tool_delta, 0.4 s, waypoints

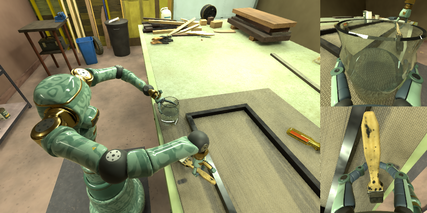R 137 577 273, 16 98 -10, -77 6 -64, 14, tips 0 -13 95, 0 12 96. L 36 564 616, 68 17 -72, -73 1 -69, 83, tips 0 57 92, 0 -47 97. Camera 1663, -2 67 74, 100 2 0

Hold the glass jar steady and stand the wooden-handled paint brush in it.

R467458353526537469486t500530479i500463464 L500499500500500500495t500486506i500523504
